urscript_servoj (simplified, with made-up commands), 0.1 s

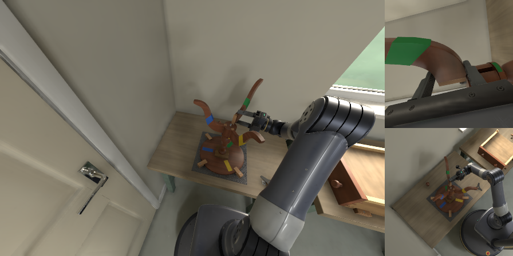R joints 18 49 84 85 94 -47, 565 68 323, 21 98 -2, 7 -4 -100, 61. Torso joints 461. Base. Camera 18 174 785, 65 18 -74, 26 -97 0
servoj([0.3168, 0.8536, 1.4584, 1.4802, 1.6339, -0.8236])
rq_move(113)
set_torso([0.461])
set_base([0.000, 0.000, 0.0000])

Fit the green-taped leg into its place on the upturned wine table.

servoj([0.3165, 0.8622, 1.4562, 1.4799, 1.6331, -0.8309])
rq_move(135)
